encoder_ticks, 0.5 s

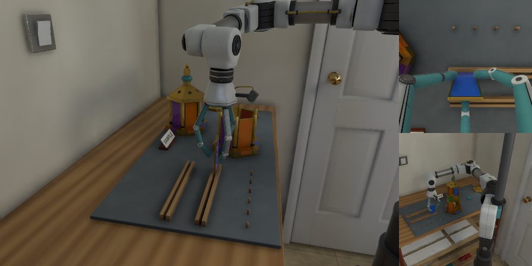R joints 89 57 -100 90 -91 79 -169, 536 -295 78, 0 0 -100, 93 37 0, 34, tips 0 -23 199, 20 11 199, -21 12 199. Torso joints 420. Base. Camera 915 326 441, -42 -82 -38, -89 45 2
3066,2699,912,3073,1013,2948,128,34,0,-23,199,20,11,199,-21,12,199,420,0,0,2048

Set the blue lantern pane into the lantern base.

3065,2700,912,3073,1013,2947,128,25,0,-19,199,16,9,199,-17,10,199,420,0,0,2048
